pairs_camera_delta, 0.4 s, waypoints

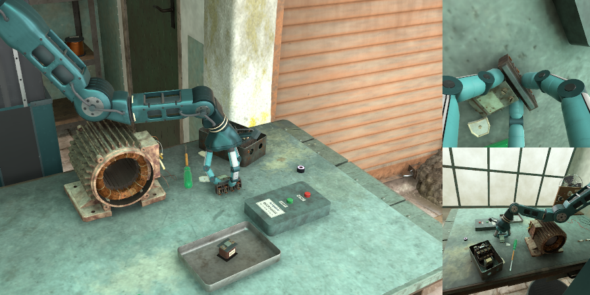R 20 90 1356, 14 97 22, -53 26 -81, 28, tips 0 -25 152, 14 8 152, -22 13 152. Camera 1626, 2 -87 -49

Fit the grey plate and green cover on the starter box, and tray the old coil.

position x=+3 y=-62 z=-7 rotation rx=+1.0 ry=-2.6 rz=+0.0 grip=-16 thumb thumb_x=+0 thumb_y=+7 thumb_z=-2 index index_x=-7 index_y=-4 index_z=-4 middle middle_x=+9 middle_y=-5 middle_z=-3
